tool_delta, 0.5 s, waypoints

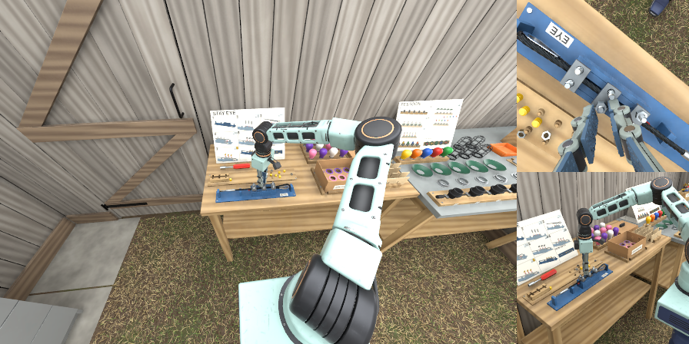R 19 645 547, 0 100 0, -53 0 -85, 18. Base. Camera 726, 0 73 69, 100 0 0

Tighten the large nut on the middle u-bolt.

R500496499500500557491
